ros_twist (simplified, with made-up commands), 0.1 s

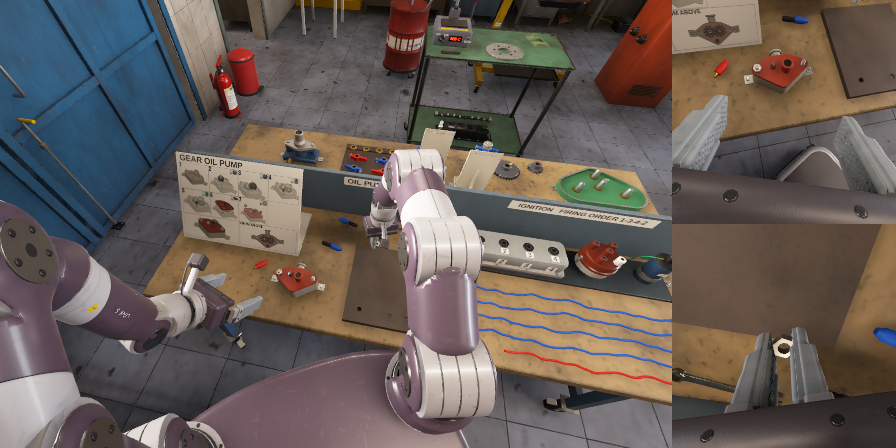R 502 -315 87, 2 -1 -100, 13 99 -1, 16. L 358 94 283, 45 -51 -73, -75 -66 -1, 94. Base. Camera 14 -23 908, 58 -18 -79, -30 -95 0

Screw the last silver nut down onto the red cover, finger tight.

right_twist: {linear: {x: -0.033, y: 0.124, z: 0.013}, angular: {x: 0.05, y: 0.05, z: 1.75}}
right_gripper: {position: 0.010}
left_twist: {linear: {x: 0.000, y: 0.000, z: 0.000}, angular: {x: 0.00, y: 0.00, z: 0.00}}
left_gripper: {position: 0.094}
cmd_vel: {linear: {x: 0.000, y: 0.000}, angular: {z: 0.00}}
